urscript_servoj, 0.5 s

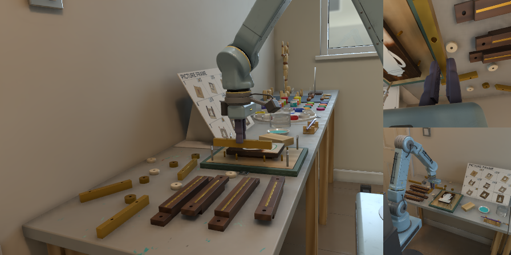R joints 0 18 -12 123 -5 45 -26, 448 -64 104, 1 1 -100, 3 100 1, 10. Torso joints 397. Base. Camera 203 691 304, 44 -87 -20, -90 -43 -7
servoj([-0.0074, 0.3110, -0.2088, 2.1543, -0.0915, 0.7938, -0.4532])
rq_move(218)
set_torso([0.397])
set_base([0.000, 0.000, 0.0000])

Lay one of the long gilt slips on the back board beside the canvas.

servoj([0.2104, 0.3632, -0.2257, 2.1223, -0.0695, 0.7775, -0.7162])
rq_move(255)
